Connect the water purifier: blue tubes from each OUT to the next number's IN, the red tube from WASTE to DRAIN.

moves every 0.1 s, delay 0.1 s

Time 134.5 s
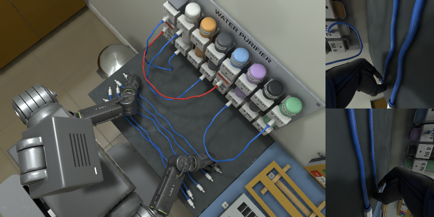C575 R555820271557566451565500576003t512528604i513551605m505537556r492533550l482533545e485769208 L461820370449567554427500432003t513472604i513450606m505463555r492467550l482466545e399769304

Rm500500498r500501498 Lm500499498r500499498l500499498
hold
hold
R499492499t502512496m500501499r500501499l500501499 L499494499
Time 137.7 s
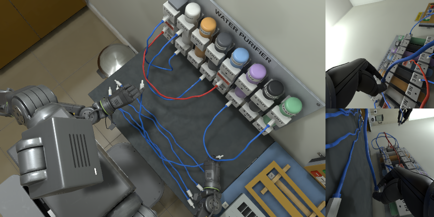C575 R554806278548568556465457583003t513528604i513551605m505538553r491536547l482535543e504753180 L482755336569539561445583509004t513472604i513450606m505462552r491465547l482465543e363749321

R503500518506493505500e507511520 L533484510498523502500
R503500518506493505500e510509520 L533484510498523502500
R504500518506493505500e511508521 L533484510498523501500t500489496i502513495r500499499
R506499520506493505500 L534485511498523501500
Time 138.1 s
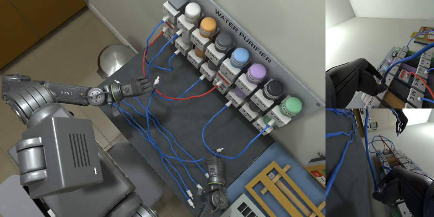C575 R555806285539566565460449576003t513528604i513551605m505538553r491536547l482535543e507757187 L494750338582542538448582522004t513472604i513450606m505462552r491465547l482465543e370749335

R508498522506492505500 L536485512498523502500
R514496526506491505500 L541486514498523502500
R520494531506490505500 L545488517498522502500t503488497i502511496
R530488536506490505500 L547492520498518501500
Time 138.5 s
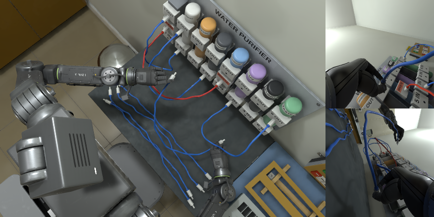C575 R558806294528563573457440568003t513528604i513551605m505538553r491536547l482535543e512759196 L508745342589544513454582534004t511473604i513451605m505462552r491464547l482465543e382749347

R535481538504490504500 L547496522499514501500
R532470533503491503500 L544499522500510500500e556512503
R524462524502493502500 L539501521500507500500e551508501
R514461514501495501500 L531501517500505500500
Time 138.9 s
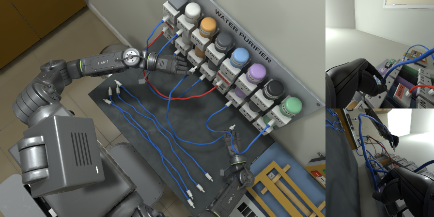C575 R570797308515559579452434558003t513528604i513551605m505538553r491536547l482535543e528756214 L527745350589545497460582541004t512473604i514451605m505462552r491464547l482465543e407755350

R507464508501497501500 L523501512500503500500
R503473504501498500500 L515501509501502500500
R501481503 L510500506
L505500504
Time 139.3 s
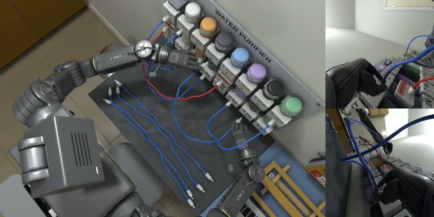C575 R573787310512559580450434556003t513528604i513551605m505538553r491536547l482535543e531754213 L533745353589545494462582543004t512473604i514451605m505462552r491464547l482465543e414755350

R499496501
hold
hold
Lt503487496
R499499499
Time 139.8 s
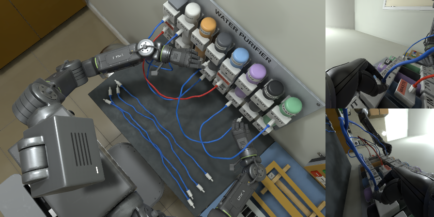C575 R573785311512558580450433556003t513528604i513551605m505538553r491536547l482535543e532753213 L534745354589545494461582543004t512473604i514451605m505462552r491464547l482465543e416755350

hold
hold
hold
R501499501501500499500 L500498501498499502500
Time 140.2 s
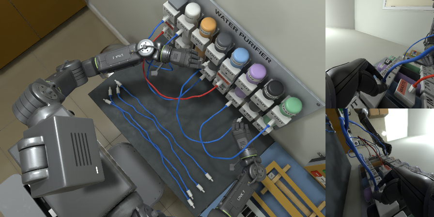C575 R573785310512558580450433556003t513528604i513551605m505538553r491536547l482535543e532753213 L534745354589545494461581543004t513473604i514451605m505462552r491464547l482465543e416755350

R503500503502501498500 L501497503496499503500
R505500505 L503496505496498504500
R506500506501501499500 L504497505496498504500
R505499505 L505498505
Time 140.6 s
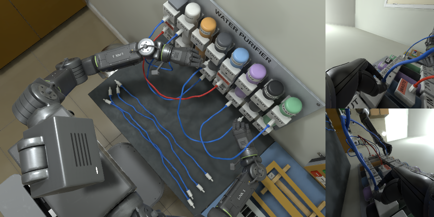C575 R574786311513557581450433555003t513528604i513551605m505538553r491536547l482535543e532753215 L535745355588548493458582540004t513473604i514451605m505462552r491464547l482465543e416753352

R504500503 L504499504
L502499502
hold
hold
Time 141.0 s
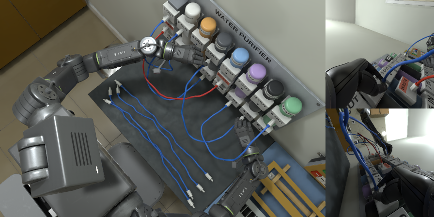C575 R576786313514556581450433555003t513528604i513551605m505538553r491536547l482535543e533753217 L537745356587550494456581538004t514473605i514451605m505462552r491464547l482465543e418752354

hold
R500499501498501502500t501521492i503480491r500500501 L499500501501502499500t502478492i503518492m500500501r500500501
R500499502497502503500t504531485i506470484m500500501 L500500502501503498500t504468484i506528484
R501499502t504533482i505468481 L501501503501503498500t504466482i506530482
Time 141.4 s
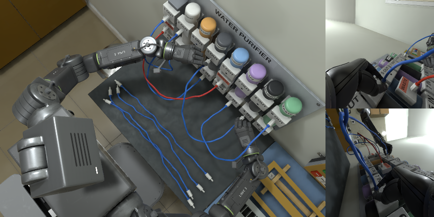C575 R576786313513558581451433556003t513528604i516550605m505538553r491536547l482535543e533753217 L537745357587549493457581539004t514473604i514451605m505462553r491464547l482465543e419752353

R503500503499500501500t504533482m500500499r500501500 L502501503501502499500i506531481
R505500504500499500500m500500499r500501499 L504502505502502499500i507531482r500500499
R506501505501498499500 L505502507
R507501506 L506502507501501499500m500500499
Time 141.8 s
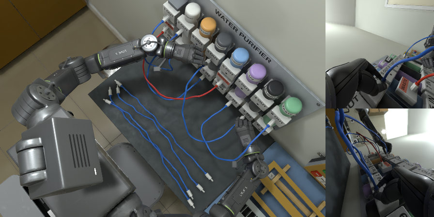C575 R577786313512559580452433557002t513529604i514550605m505538553r491536547l482535543e534752219 L537745357587548491460581542003t514472604i513451605m505462553r491464547l482465543e421753353

R506502506 L506502507
R505500505 L503500504499499501500
R506500505500500499500 L501500502498497502500
R508501506501499499500 L502500502
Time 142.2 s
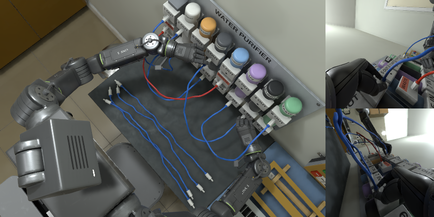C575 R577786314512558581450433555002t514529604i514550605m505538553r491536547l482535543e535752221 L538745358587548491460582542003t514471604i513451605m505462552r492464547l482465543e422752353

R510501508501498498500 L503502503
R511501509502498498500 L504502504
R513502510501498498500
R511503509501499499500
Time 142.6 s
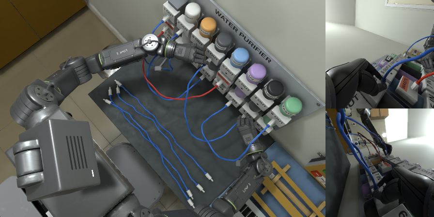C575 R579786315511557582448433553002t515530604i514550605m505538553r491536547l482535543e536751225 L538745358587548492459582540003t514471604i513450605m505462552r492464547l482465543e422752353

L505503505
R504502505498505502500 L505502506501501499500
R499501503495508505500 L505502507502502498500
R499501503496508505500 L507502509503503497500
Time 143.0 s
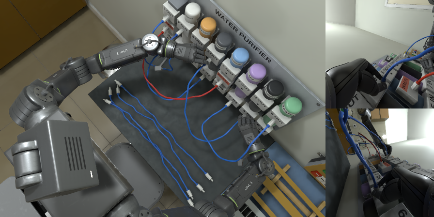C575 R579786315510556582447433552001t517531603i515551605m505538553r491536547l482535543e537750226 L538745358587548491459582541003t514471604i513451605m505462552r492464547l482465543e422752353

R501502504 L508503511502502497500
R503502505 L509503512502502498500t501468483i507532481r500499500
R504502505 L509504513502501498500
L510505514
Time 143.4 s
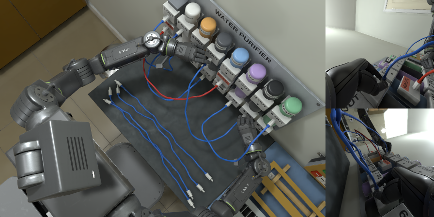C575 R578786315513559579453433558001t513530604i514551605m505538553r491536547l482535543e535752222 L539745359589545489464582545002t518471604i513450605m505462552r492464547l482465543e425753352

Rt505531483
R502501503500500500500 L504502504497496503500
R501499502 L500500499495494506500
R500499501 L500500498495494506500
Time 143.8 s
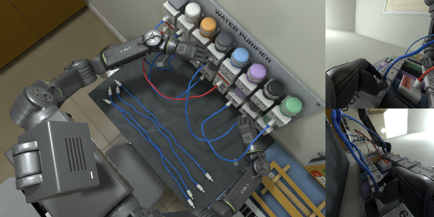C575 R578786315513559580453433558001t514530604i514551605m505538553r491536547l482535543e535752222 L539745359589544489465582546002t518471604i514450605m505462552r492464547l482465543e426753352

R500499501 L500500499
Lt503468482
R500499501500500500500
Rt506532483i506468482
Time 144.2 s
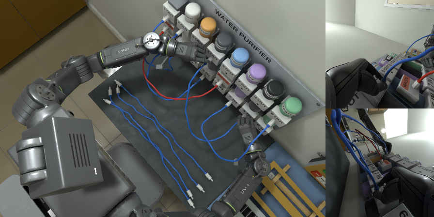C575 R578786315513559579453433558001t514530604i514551605m505538553r491536547l482535543e535752220 L539745359587548492459581541003t515472604i513451605m505462552r492464547l482465543e422752354

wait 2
R499499500 L499500499
R497499498499501500500t506533481i506469483 L497499498499499501500
L497499497
R497499498
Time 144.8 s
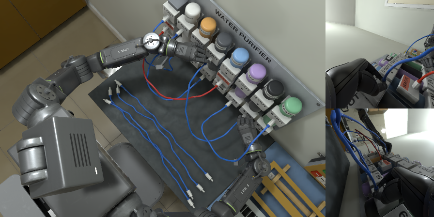C575 R578786315513560579453434558002t514529604i513550605m505538553r491536547l482535543e535752219 L539745359587549492458581540003t514472604i513451605m505462552r492464547l482465543e421752354

Lt506467482i507531482
hold
hold
R498498499t504518493i502483493 L498499499t503482493i503517493
Rt501500500i500499500 Lt499500500i500501500
